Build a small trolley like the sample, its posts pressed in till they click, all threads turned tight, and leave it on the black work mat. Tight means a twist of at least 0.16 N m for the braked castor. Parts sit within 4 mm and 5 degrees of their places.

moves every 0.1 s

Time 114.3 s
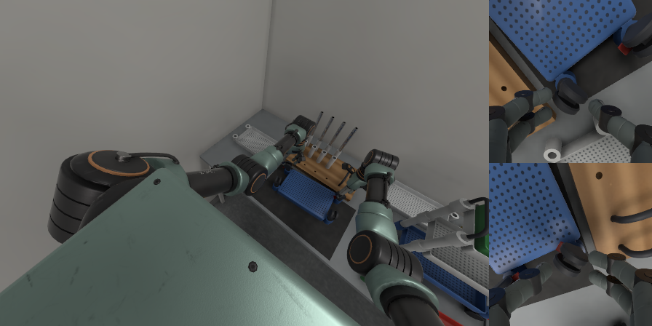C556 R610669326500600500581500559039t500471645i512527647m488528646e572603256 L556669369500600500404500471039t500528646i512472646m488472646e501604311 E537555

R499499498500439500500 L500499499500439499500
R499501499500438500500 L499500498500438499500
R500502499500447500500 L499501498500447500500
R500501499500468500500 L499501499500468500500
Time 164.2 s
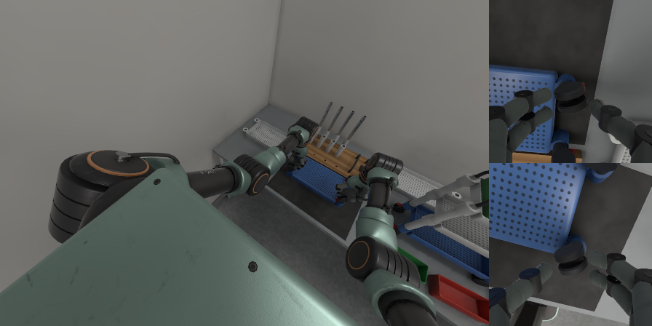C556 R612669323500600500594500465039t500472645i512527647m488528646e572606254 L559669367500600501419500559039t500529646i512472646m488473647e503603310 E537555

R499499499500439500500 L499499498500439500500
R500498498500439500500 L499499499500439499500
R500498498500439500500 L499499499500439499500
R500499498500438500500 L499499499500439500500
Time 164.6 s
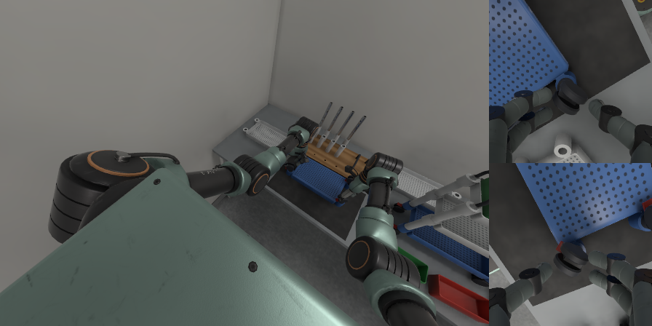C556 R612669323500600500583500556039t500471645i512527647m488528646e572606254 L559669367500600501405500468039t500529646i512472646m488473647e502603310 E537555

R499500499501439500500 L499500498500439500500
R499502499501440500500 L500501498500440499500
R500501499500455500500 L499501498500454499500
R500500498500476500500 L499500499500476500500
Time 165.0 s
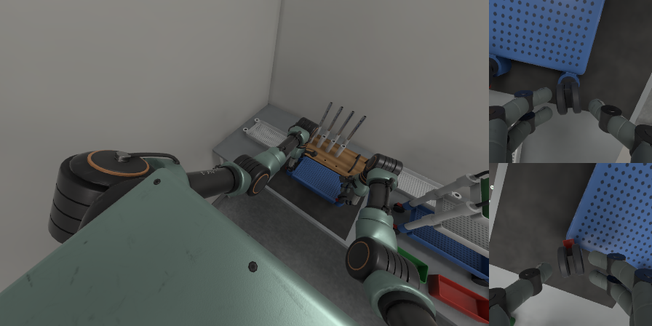C556 R612670323500600500518500598039t500471645i512527647m488528646e572606253 L559670367500600500456501410039t500529646i512472646m488473647e503604310 E537555

hold
hold
R499500499t500501500i500499500 L499499499t500499500m500501500
R499505500500500499500t500505500i500494500m500495500 L500504500500497500500t500495500i500504500m500505500
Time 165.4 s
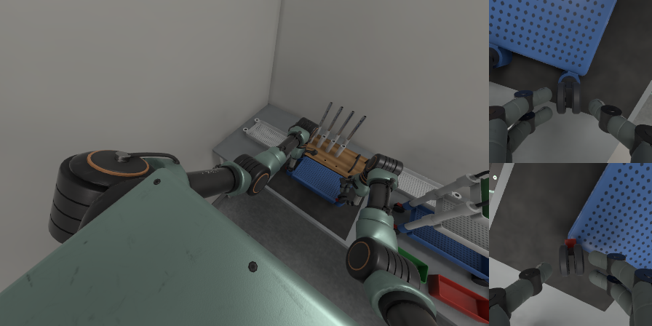C556 R612670323500600500512500599039t500472645i512527647m488528646e572606253 L559670367500600500461500408039t500528646i512472646m488473647e503603310 E537555

R499509500 L500509500500495500500
R499510499500499500500t500505500i500494500 L500510500500496500500t500495500i500504500m500505500
R500508499t500505500i500494500m500495500 L499508500t500495500i500504500m500505500
Rt500505500i500494500m500496500 L499504499t500495500i500504500m500505500
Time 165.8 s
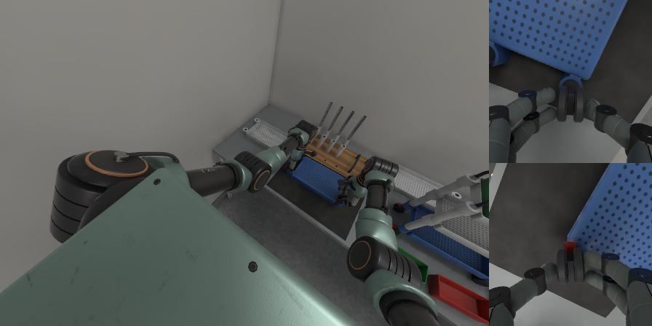C556 R612674323500600500511500599027t500477645i512521647m488523646e573606253 L560674367500600500466500406029t500523646i512476646m488478647e503601312 E537555

R500501499500504500500t500505500i500499500m500496500 L499501499500503500500t500499500i500504500m500505500
R499500500500524500500t500499500m500495500 L500499500500523500500i500504501m500500499
R500500502500546500500t500503499i500496499m500498500 L501500502500546500500t500498499i500499500m500501499
R501500503500558500500t500509497i500491497m500494498 L502500502500559500500t500492498i500503499m500504499
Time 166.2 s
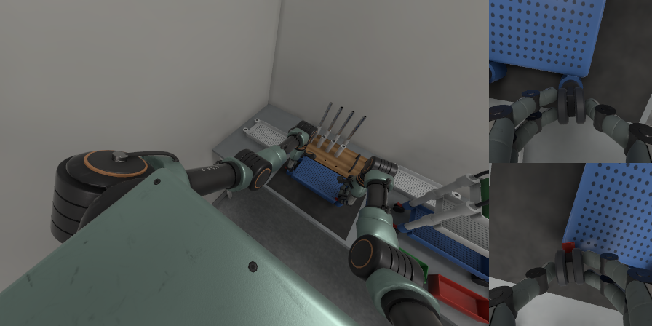C556 R612674324500600500532500595026t500478646i512521647m488521647e574604255 L560674368500600500447500415026t500523646i512478647m488480646e504600313 E537555

R502500502500560500500t500515495i500488496m500490497 L502499502500560500500t500487496i500507497m500508498
R502500501500561500500t500516494i500488496m500489496 L502498502500561500500t500483494i500510497m500511497
R503499501500562500500 L503498502500562499500i500510497
R503499500500561500500 L504498500500561499500
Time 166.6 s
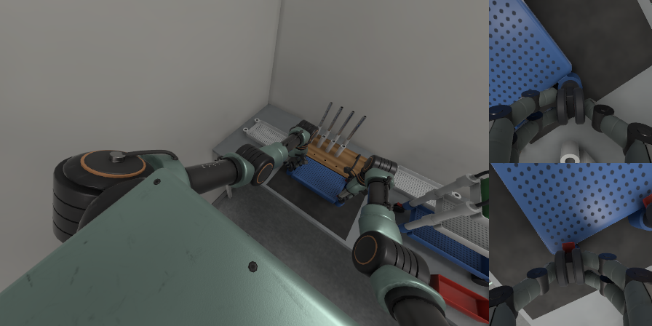C556 R613675325500600500592500539023t500479645i512519647m488520646e575602256 L561675369500600500401500483023t500521645i512479646m488482646e505597315 E537555

R504499499501562500500 L504498499500561500500
R504499498501562500500 L504498497501561500500
R503499498500561500500 L503498496501561500500
R503499497500561500500 L502498495500561500500
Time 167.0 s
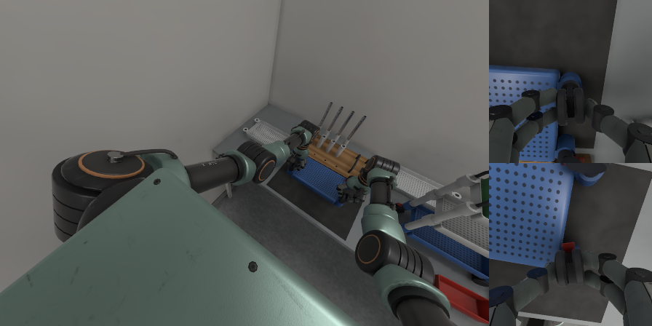C556 R615675325500600500584500446023t500480645i512519647m488520646e576601256 L563675369500600501430500572023t500521645i512479646m488482646e507595315 E537555

R503499496500560500500 L502498494500560500500
R502499496501561500500 L502498493500561500500
R501499495501561500500 L501498493500561500500
R500499495500552500500t500509497i500493498m500493498 L500498493500553500500t500491497i500506498m500506498
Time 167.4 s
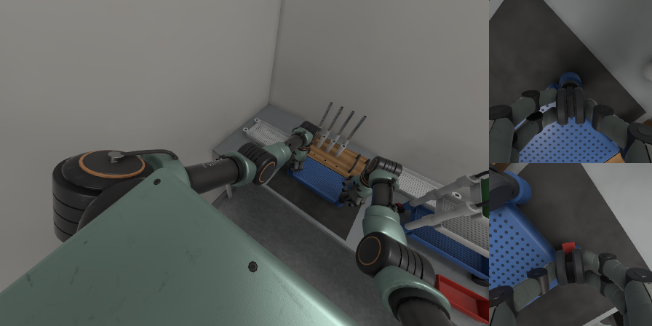C556 R616675324500600500525500403023t500480645i512519647m488521646e577603255 L563675367500600501497499600023t500521645i512479646m488482646e507596314 E537555

R499498497500530500500t500501500i500499500m500499500 L500497494500531500500t500499500i500501500m500501500
R499496498t500499500i500501500m500501500 L500495496t500501500i500499500m500499500
R499491499t500497500i500502500m500502500 L500491497t500502500i500497500m500497500
R499487499500491500500t500497500i500503500m500503500 L500487497500491500500t500503500i500496500m500496500
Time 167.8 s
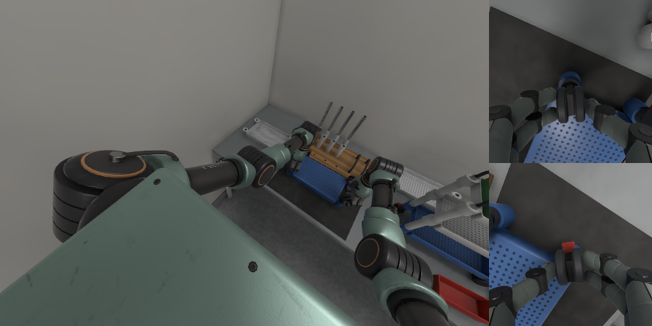C556 R616674323500600500489500401026t500478646i512520647m488522647e576603254 L563674366500600500534500594027t500523646i512478647m488480647e506597313 E537555

R499486499500470500500t500494500i500507500m500506500 L498485497500469500500t500506500i500494500m500493500
R498488498500450500500i500507500 L497487498500449500500t500506499i500497500
R498493498500441500500m500503500 L498493499500441500500t500504499i500498500
R499497498500439500500i500502500 L499497499500439500500t500501500
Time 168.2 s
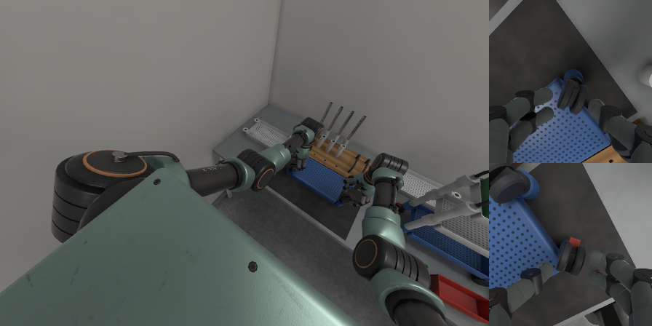C556 R616669323500600500535500406037t500472646i512527647m488527647e575604254 L563669366500600501487499599038t500528646i512473647m488474647e506599312 E537555

R499499499500439500500 L499499499500439500500m500499500
R500499499500439500500 L498499499500439499500
R499499498500440500500 L498499498500440499500
R499499498500440499500 L498499498500440500500
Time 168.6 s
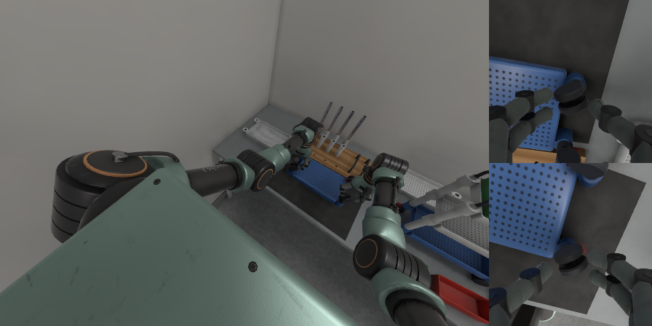C556 R616669323500600500594500466039t500472646i512528647m488528647e575604254 L563669366500600500416500555039t500529646i512473647m488473647e505600311 E537555

R499499498500439499500 L499498498500439500500
R499498499500440500500 L499498499500440500500
R500498499500438500500 L498499498500438500500
R500499499500439500500 L499499499500439500500
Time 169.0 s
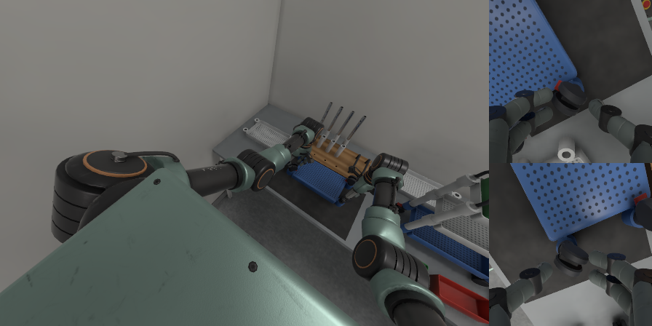C556 R616669323500600500582500558039t500472646i512528647m488528647e575604254 L563669366500600500407500462039t500529646i512473647m488473647e506599311 E537555

R499500498500440500500 L499500498500440500500
R499501498500439500500 L499500499500439499500
R499501498500454500500 L499501498500454499500
R500500499500476500500 L499500499500476500500
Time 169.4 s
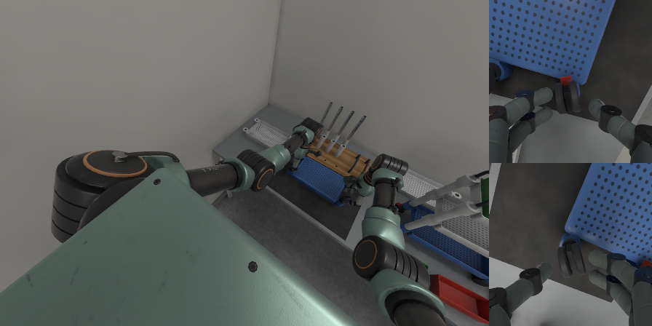C556 R616670322500600500522500597039t500472646i512528647m488528647e575604254 L563670366500600500456500410039t500529646i512473647m488473647e505599311 E537555

hold
L499498499
hold
Rt500502500i500498500m500499500 Lt500498500i500501500m500501500
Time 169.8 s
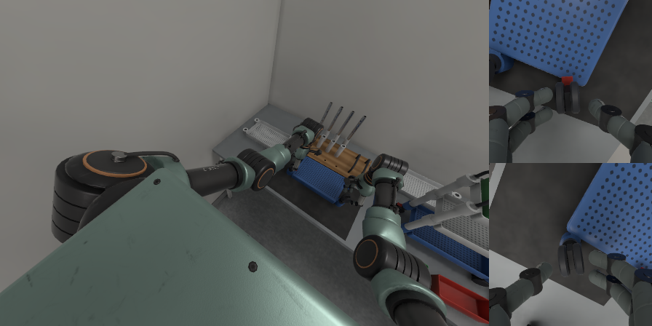C556 R616670323500600500511500599039t500472646i512528647m488528647e575604254 L563670366500600500466500406039t500529646i512473647m488473647e506599312 E537555

R499502499500497500500t500506500i500494500m500495500 L499502499500496500500t500494500i500505500m500505500
R499508500500492500500 L500508501500491500500
R499511500500492500500t500506500i500494500m500495500 L500510502500490500500t500494500i500505500m500505500
R499509499500495500500t500506500i500494500m500495500 L500509501t500494500i500505500m500505500
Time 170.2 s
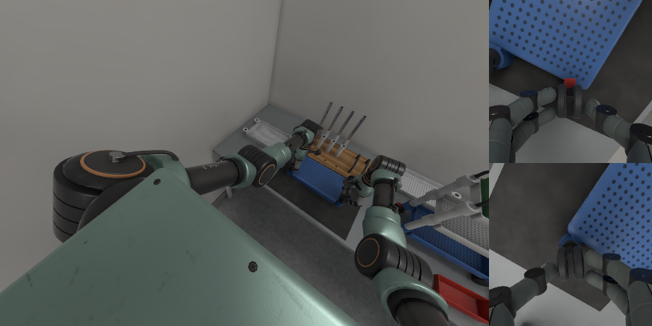C556 R616673323500600500504500600028t500477646i512522647m488523647e576603255 L564673367500600500475500403029t500523646i512477647m488477647e507596314 E537555

R499505499t500506500i500494500m500495500 L499505499t500494500i500505500m500505500
Rt500500499i500498500m500495500 L499502498t500499500i500505500m500505500
R499501498500515499500t500504498i500496498m500498499 L498500498501515499500t500495498i500502499m500502499
R499501496500538500500t500510496i500492497m500494498 L497500496500538500500t500490496i500506498m500506498
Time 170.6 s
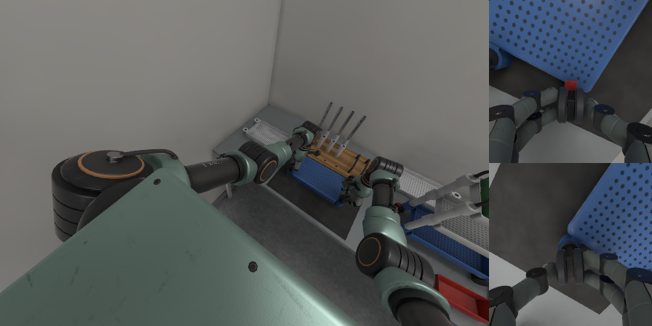C556 R616674323500600500503500600025t500478646i512521648m488521647e577603255 L564674367500600500475500403025t500522646i512479647m488480647e507595315 E537555

R498501495500555500500t500516495i500489496m500491497 L496500495500555500500t500484494i500510496m500509497
R497500495500560500500t500516494i500489496m500489496 L496500496500561500500t500484494i500511496m500510497
R496500496500561500500 L495500497501562500500
R495500497500561500500i500488496 L495500498501561500500
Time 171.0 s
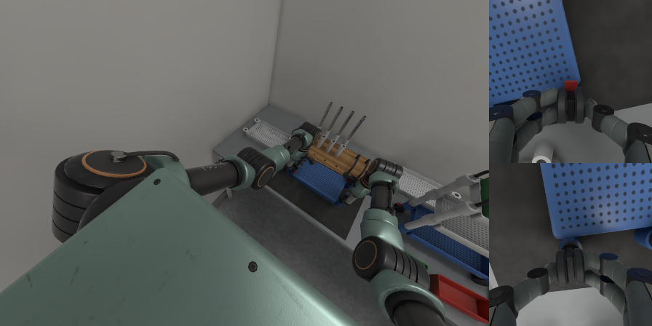C556 R616674322500600500578500563022t500480645i512520647m488520646e575605254 L563675366500600500411500455023t500520645i512480646m488481646e506599312 E537555

R495500498500561500500 L495499499500560500500
R495500499500562500500t500514495 L495499501500562500500
R495500500500560500500 L495500502500561500500
R495500501500561500500 L495499502500561500500
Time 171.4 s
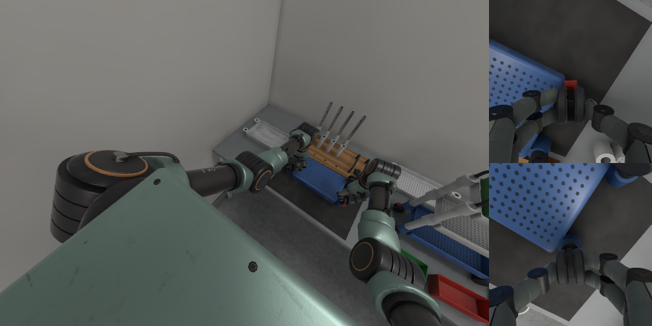C556 R614675321500600500600500493022t500480645i512519647m488520646e574606253 L562675366500600500404500528023t500520645i512480646m488481646e504601312 E537555

R496500501501560500500 L496499503500561500500
R496500502501561500500 L497500503501561500500
R497500503500561500500 L498499504501561500500
R498500504500560500500 L500499504500560500500
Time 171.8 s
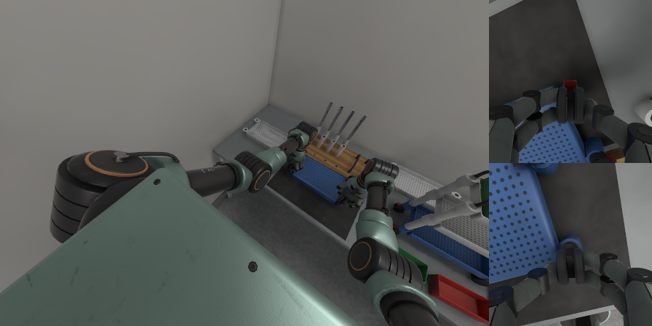C556 R613675322500600500560500420022t500480645i512520647m488520646e573606254 L560675367500600500458500591023t500520645i512480646m488481646e504601312 E537555

R499500504500557500500t500512496i500491497m500491497 L501499503500558500500t500488496i500509498m500508498
R499499502501539500500t500504499i500496499m500496499 L501499502500540500500t500495499i500503499m500503499
R499498501501517500500t500499500i500501500m500501500 L501498500t500501500i500499500m500499500
R499494499500504500500t500498500i500502500m500502500 L500493498t500502500i500498500m500498500
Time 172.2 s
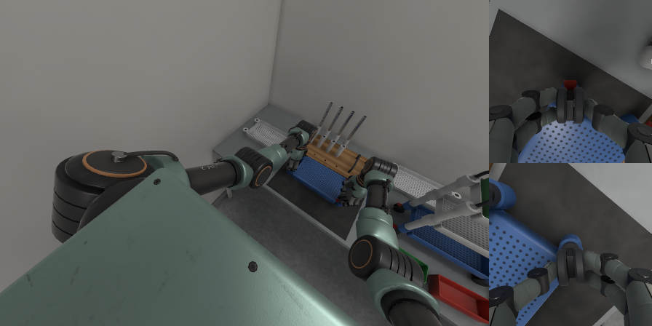C556 R612675323500600500498500400024t500480645i512520647m488521646e573605254 L560675368500600500523500597024t500521646i512479646m488480647e505599314 E537555

R500489499500498500500t500497500i500503500m500503500 L500489498500498499500t500503500i500497500m500497500
R500486499500478500500t500496500i500504500m500504500 L499486498500479499500t500504500i500496500m500496500
R499486499500456500500t500494500i500505500m500505500 L498486498500456500500t500506500i500495500m500494500
R498490499500442500500t500495500m500503500 L498490498500442500500
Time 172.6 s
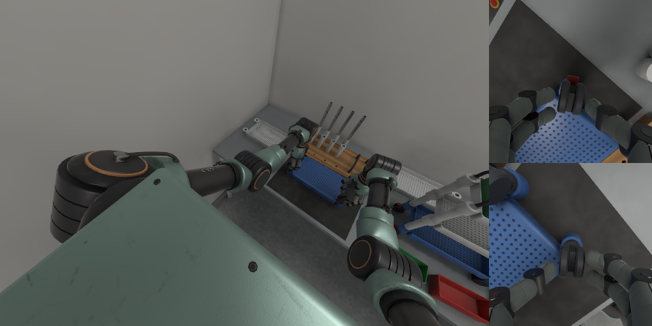C556 R612670323500600500526500403033t500475645i512525647m488526647e573605254 L560670368500600500495500600033t500525646i512475647m488476647e503601312 E537555

R499495499500439500500 L499495499500439500500
R499500498500440500500t500498500 L499499499500440500500
R499499498500439500500 L499499499500439500500
R499499498500438500500 L499499498500438500500
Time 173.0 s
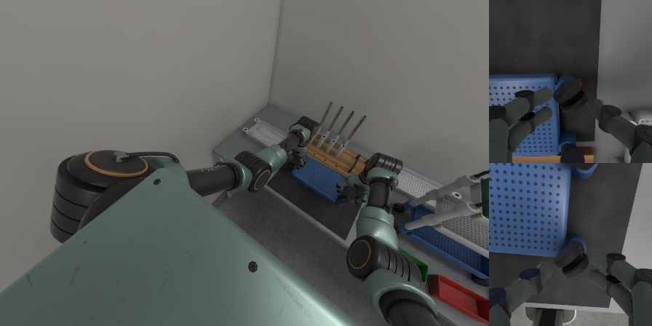C556 R612669323500600500590500456038t500472645i512527647m488527647e572606254 L560669368500600500421500562039t500529646i512472647m488473647e503601312 E537555

R499499498500439500500 L499499498500439500500
R500499499500439500500 L499499498500439500500
R500499499500439500500 L499499498500439500500
R500498499500440500500 L499499498500440499500
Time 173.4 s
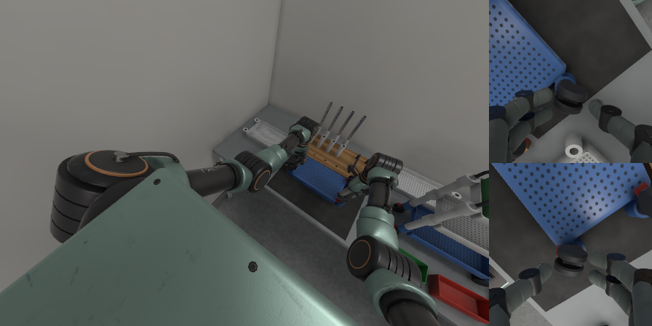C556 R612669323500600500596500529039t500471645i512527647m488527647e572605254 L560669368500600500400500492039t500529646i512472647m488473647e504601312 E537555

R499499498500440500500 L499498499500440499500
R499499498500440500500 L499499499500440500500
R499501498500439500500 L499500499500439500500
R500501499500445500500 L499502498500445500500
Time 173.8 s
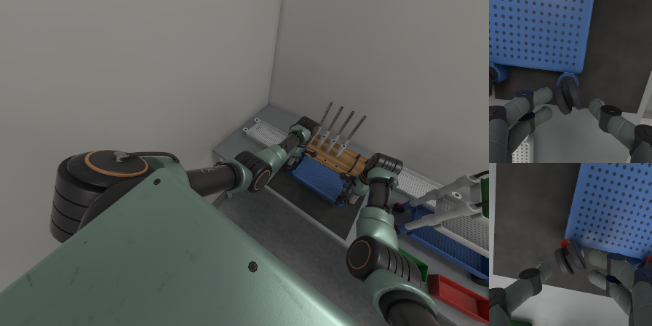C556 R612670323500600500531500595039t500471645i512527647m488527647e572606254 L560670368500600500450500413039t500529646i512472647m488472647e504601312 E537555

R500501499500468500500 L499501499500468500500
R500499499500488500500 L499499499500488500500
hold
hold
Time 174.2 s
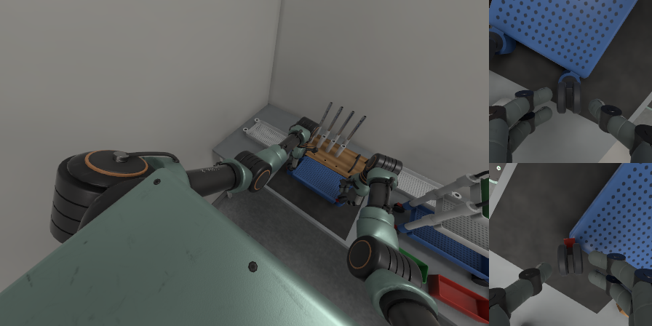C556 R612670323500600500502500600039t500471645i512527647m488527647e573605254 L560670368500600500477500403039t500529646i512472647m488472647e503601312 E537555

hold
R499505499501499500500t500502500i500498500m500498500 L500505500500498500500t500498500i500502500m500502500
R499510499501497500500t500505500i500494500m500495500 L500510500500496500500t500494500i500505500m500505500
R499511498500497500500 L499511500500496500500
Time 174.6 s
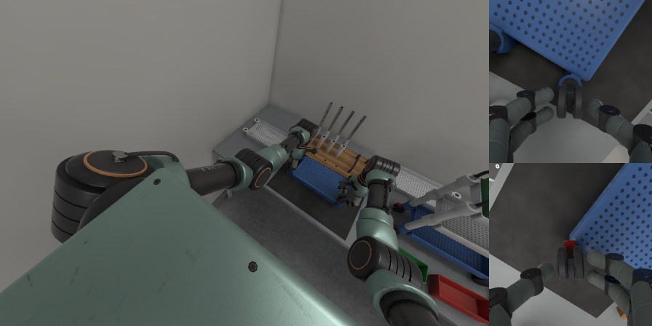C556 R612672323500600500500500600035t500473645i512526647m488526647e573606254 L560672368500600500480500402036t500527646i512474647m488474647e504600313 E537555

R499507499t500505500i500494500m500495500 L499507499t500494500i500505500m500505500
R499504499t500505500i500494500m500495500 L499504499t500494500i500505500m500505500
R499501499500503500500t500505500i500494500m500495500 L499500499500503500500t500494500i500505500m500505500
R499499499500515500500t500501500i500499500m500495500 L499499500501518500500t500500499i500505500m500505500
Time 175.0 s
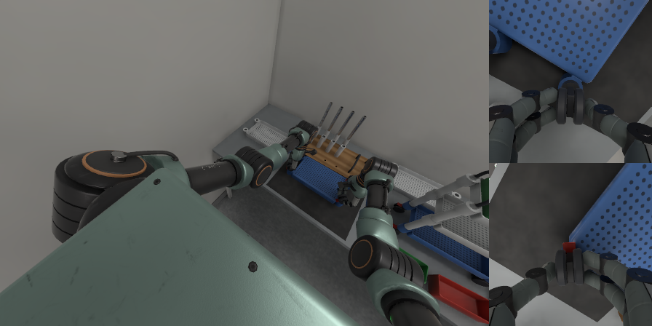C556 R612675323500600500500500600025t500478646i512520647m488521647e573605254 L561675368500600500480500402025t500521646i512479647m488479647e505599314 E537555

R500499500500528500500t500507497i500493497m500494498 L499499501501533500500t500486494i500510496m500510496
R500500501500535500500t500522490i500483493m500483493 L500499501500534500500t500472486i500521492m500520492
R500500501500535500500t500534481i500473487m500473487 L499499500500525500500t500461477i500529486m500527487
R500499501500531500500t500536479i500471486m500471486 L499498500500514499500t500462478m500525488
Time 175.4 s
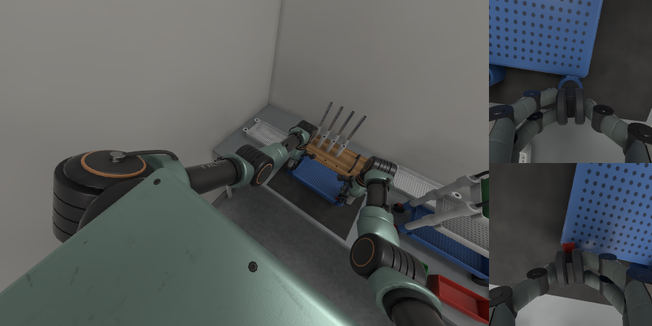C556 R612675324500600500547500588021t500480645i512518646m488519646e574604255 L561675369500600500440500420022t500519645i512480646m488482646e505597314 E537555

R500498500500523500500i500472487 Lm500526488
R500498499500513500500t500535480 L499498499500501500500t500464479
Li500530486
hold
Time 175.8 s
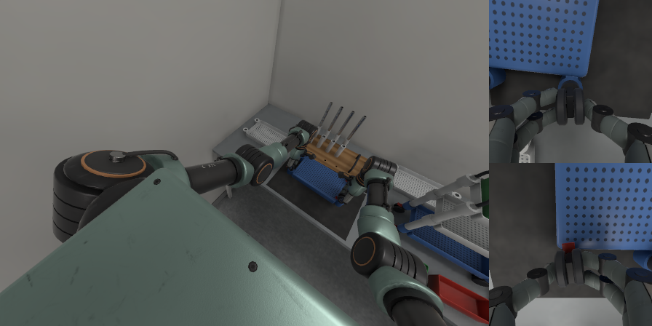C556 R612675324500600500560500580021t500480644i512518646m488519646e574603255 L561675369500600500439500421022t500519645i512480646m488482646e505597314 E537555

hold
hold
L498498497
L498497496
hold
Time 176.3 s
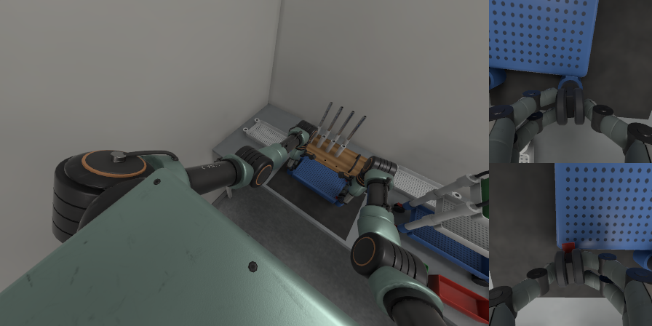C556 R612675324500600500560500580021t500480644i512518646m488519646e574603255 L561675368500600500439501421022t500519645i512480646m488482646e504598314 E537555

hold
hold
R499498499501505500500 L498498499500505500500
R499498499501508500500 L499497499500508500500
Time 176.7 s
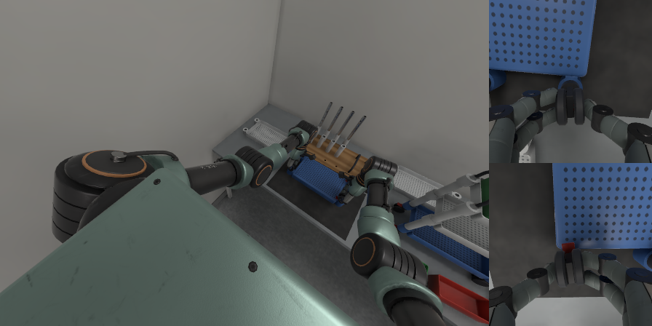C556 R612675324500600500563500578021t500480644i512518646m488519646e574604255 L561675368500600500437500423022t500519645i512480646m488482646e504598314 E537555

R499499499500507500500 L498498499500506500500
L498498498500503500500
L498498498
hold
hold
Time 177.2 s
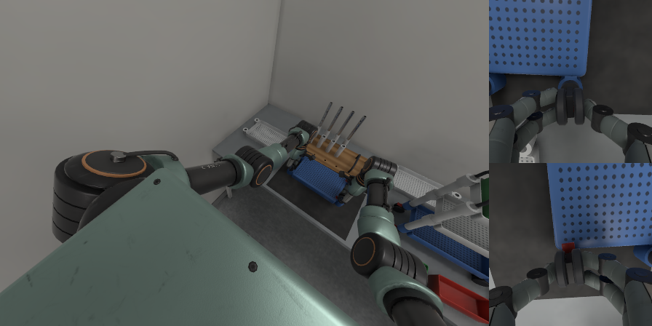C556 R612675324500600500566500575021t500480644i512518646m488519646e574603255 L561675369500600500434501425022t500519645i512480646m488482646e504598314 E537555

R500498499500504500500
R500498499500508500500
hold
hold
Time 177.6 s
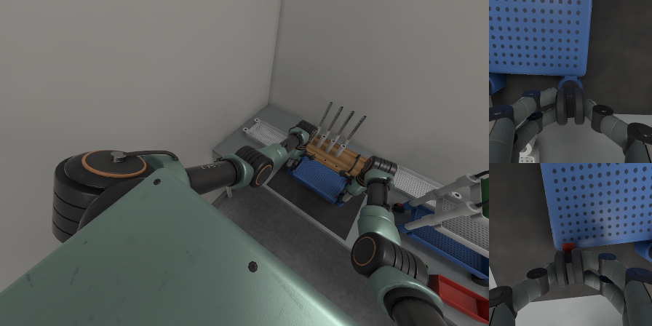C556 R613675324500600500570500571021t500480644i512518646m488519646e574603255 L561675369500600500434501425022t500519645i512480646m488482646e504598314 E537555

hold
Rt500519492i500486495m500484494 L498497498t500480492i500516494m500514495
R499497499t500499500i500499500m500499500 L498496498t500501500i500501500m500501500
R499496499t500499500i500501500m500501500 L498495498t500502500i500499500m500499500
R499494499t500498500i500503500m500503500 L499494498t500503500i500498500m500498500
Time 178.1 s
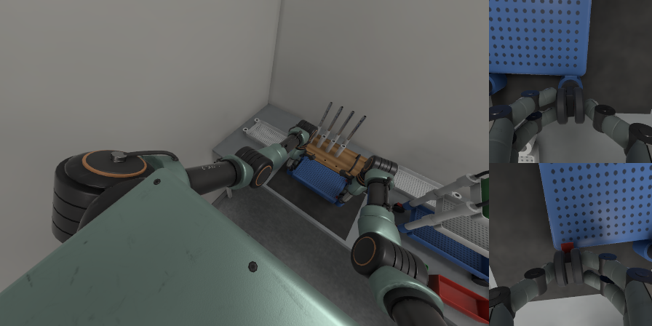C556 R613674324500600500571500571026t500477645i512519646m488521647e574603255 L560674368500600500434500425026t500522645i512478647m488480647e504599313 E537555

R499486498t500498500i500504500m500504500 L499488499t500503500i500497500m500497500
R499476495t500501500i500500499m500500499 L499481498500500500500t500499500i500501500m500500499
R500469484501499501500t500492500i500509500m500508500 L501478493500497500500t500505500i500495500m500494500
R501469472502497503500t500491500i500511500m500510500 L503478488500493500500m500494500
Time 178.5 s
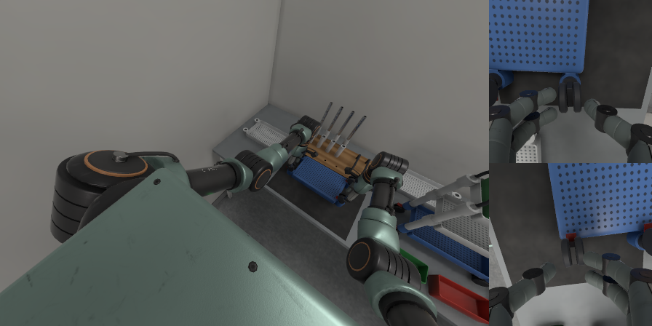C556 R613666322500600501571500571030t500476645i512522646m488523646e572606253 L561669368500600500435500424029t500524645i512476647m488478646e504601312 E537555

R500478458502496503500t500491500 L504482486500492500500
R498489448502496503500i500507500 L505487486499493500500
R491503445502496502500t500498500 L503493491499495501500t500501500m500498500
R486512447502496501500
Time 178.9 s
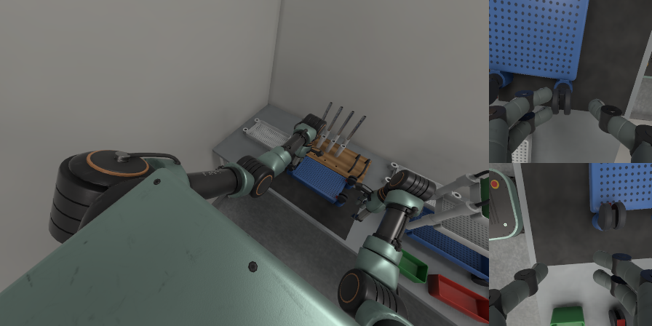C556 R611662302496600505566499575049t500467645i512533646m488532646e568619238 L563663364499600499443499418039t500528645i512472647m488473646e505602309 E537555

R479517449502496501500 L499499499
R474517450502496501500
R472514453502496500500
R470512454501496500500
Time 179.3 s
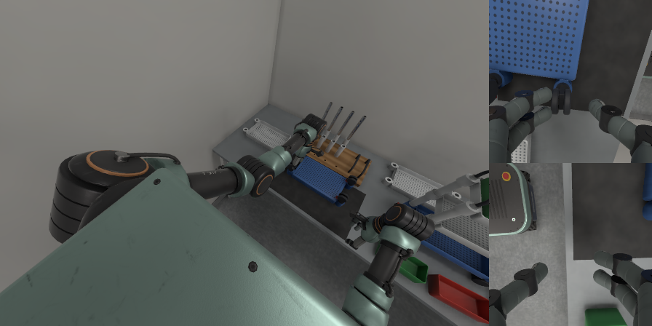C556 R601669281495600508562496579049t500467645i512533646m488533646e558629218 L563663363499600499443499418040t500529645i512472647m488472646e505602309 E537555

R469511454501497501500
R469509454502497502500
R469507454502497501500
R468506453502496501500
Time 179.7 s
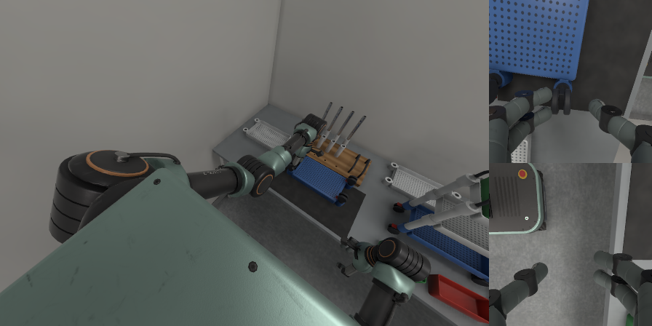C556 R588672263494599511558495581049t500467645i512533646m488533646e546632198 L563663364499600499443499418040t500529645i512472647m488472646e505602309 E537555

R467504453501497502500
R467503453501497502500
R469503457501497502500
R472503460501497501500
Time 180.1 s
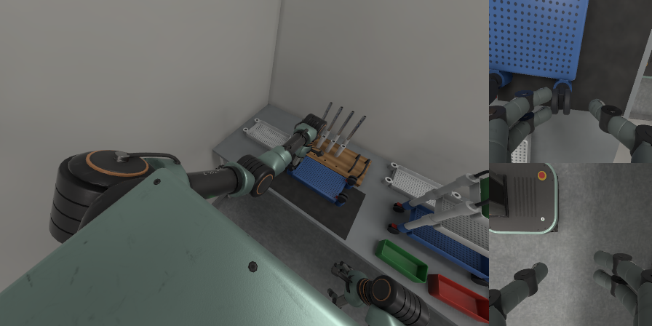C556 R577674246491599512555495583049t500467645i512533646m488533646e535627176 L563663364499600499443499418040t500529645i512472647m488472646e506602309 E537555

R478501468501497501500
R484500477
R491500487
R496500495
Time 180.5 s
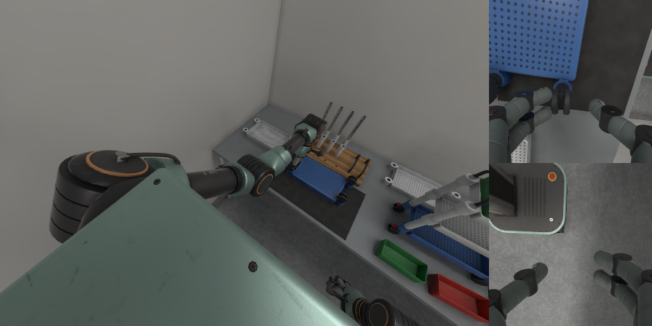C556 R570674237490599513553494585049t500467645i512533646m488533646e531621163 L563663364499600499443499418040t500529645i512472647m488472646e506602309 E537555

hold
hold
hold
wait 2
R499500500 L499499500
